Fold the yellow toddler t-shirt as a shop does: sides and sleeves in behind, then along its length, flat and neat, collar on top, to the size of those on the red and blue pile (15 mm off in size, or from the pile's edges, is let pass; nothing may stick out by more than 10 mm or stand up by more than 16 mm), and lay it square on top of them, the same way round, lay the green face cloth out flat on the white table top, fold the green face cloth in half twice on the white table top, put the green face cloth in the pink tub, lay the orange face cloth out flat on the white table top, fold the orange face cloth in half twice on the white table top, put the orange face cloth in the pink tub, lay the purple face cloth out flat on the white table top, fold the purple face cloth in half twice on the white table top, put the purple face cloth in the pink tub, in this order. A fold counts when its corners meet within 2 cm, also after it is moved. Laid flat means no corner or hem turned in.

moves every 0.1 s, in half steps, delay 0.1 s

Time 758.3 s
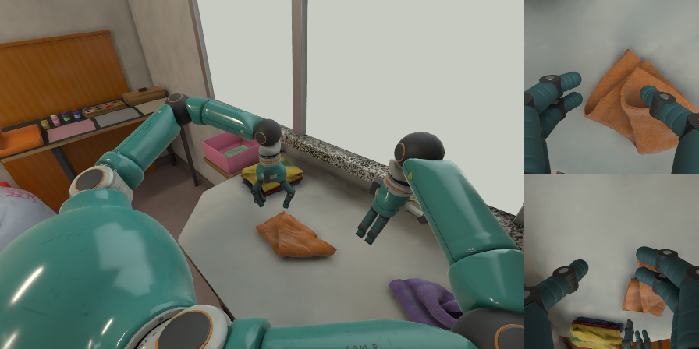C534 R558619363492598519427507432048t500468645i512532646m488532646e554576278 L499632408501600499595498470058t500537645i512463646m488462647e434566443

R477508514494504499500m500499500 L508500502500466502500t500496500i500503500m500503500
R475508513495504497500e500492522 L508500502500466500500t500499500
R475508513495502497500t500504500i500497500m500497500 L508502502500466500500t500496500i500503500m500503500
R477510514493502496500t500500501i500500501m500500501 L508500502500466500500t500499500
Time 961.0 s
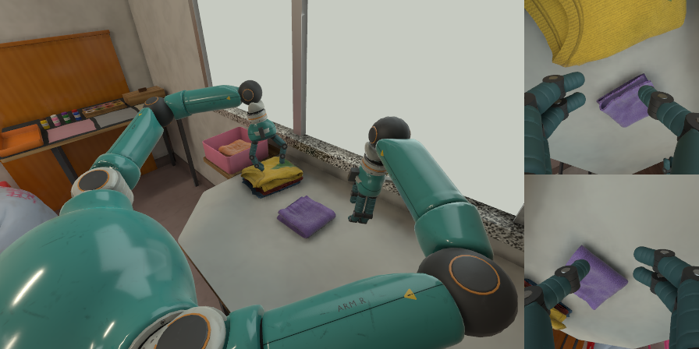C534 R553618379490598519483517403044t500469646i512530647m488530647e554575294 L499616439520597485598481509053t500536645i512465646m488465646e413568450

R513494464502528509500t500498500
R511496465502526509500i500501500m500501500
R508496469502526509500i500502500m500502500
R508496471502526509500
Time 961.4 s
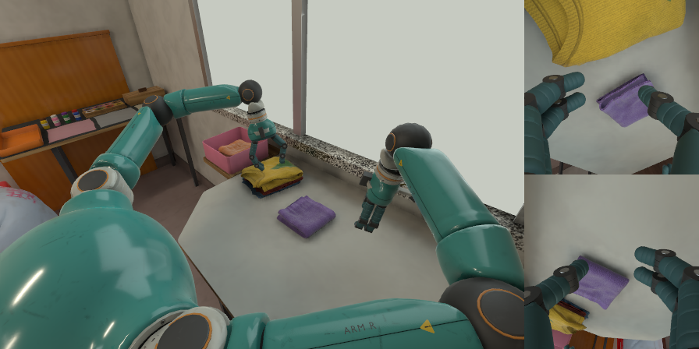C534 R556617371489597524461517410046t500467646i512531647m488531647e554575284 L499615439521597485598481509053t500536645i512465646m488465646e413568450

R505498474502524509500t500499500
R503500476501520506500
R502498478501520506500m500501500
R501498484501518506500
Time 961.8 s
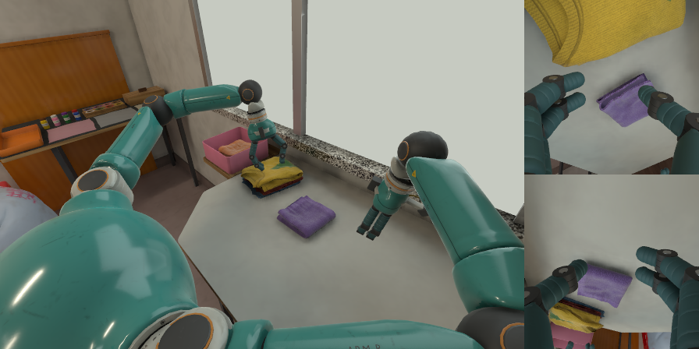C534 R557617365488595527444516418049t500467645i512532647m488532647e554574276 L499615439521597485598481509053t500536645i512465646m488465646e413568450

R501500486501514504500
R500500492502508502500
hold
hold
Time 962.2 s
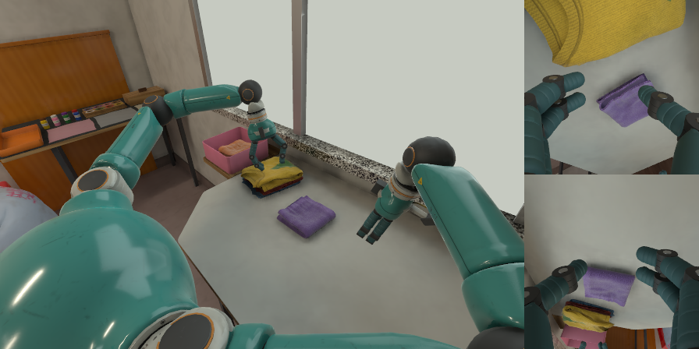C534 R557616362488595530435515425049t500466645i512532647m488533647e553574272 L499615439521597485598481509053t500536645i512465646m488465646e413568450

hold
L505500493502506500500
L511502484504512501500
L516502479506514501500
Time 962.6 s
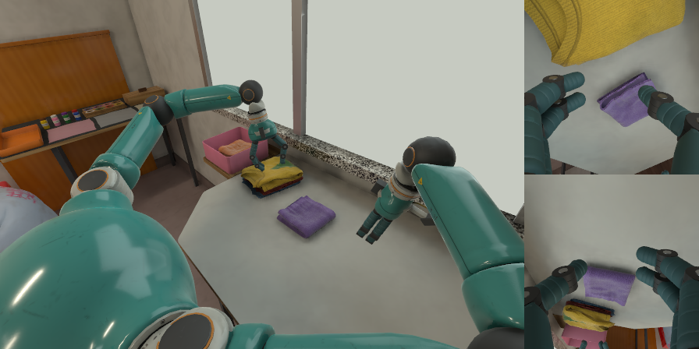C534 R557616362487595530435515425049t500466645i512532647m488533647e553574272 L499615438520597485598481506053t500536645i512465646m488465646e414568450

L519502477506516501500
L519504475505518503500
L519506475505520503500
L522508472505522503500
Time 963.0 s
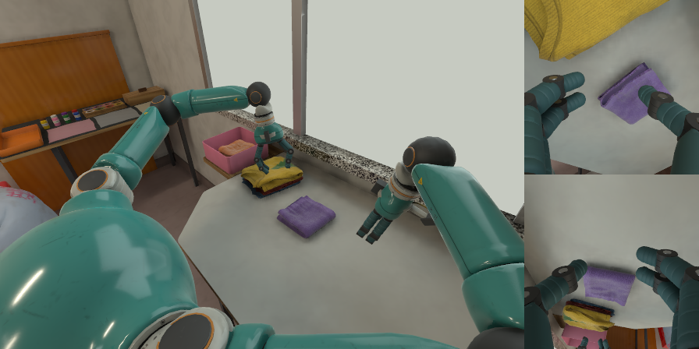C534 R557616362487595530435515425049t500466645i512532647m488533647e553574272 L504616433516598487598483492053t500536645i512465646m488465646e420568449

L523510468506522501500
L525512468508524502500
L525514468507524504500
L525516466507526504500
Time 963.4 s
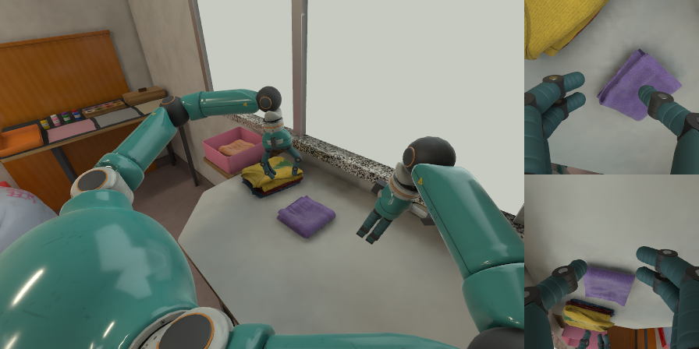C534 R557616362487595530435515425049t500466645i512532647m488533647e553574272 L509618427512599490595485474053t500536645i512465646m488465646e428568446

L525516464507526504500
L527516465507526504500
L527518465508526502500
L528520463506528501500
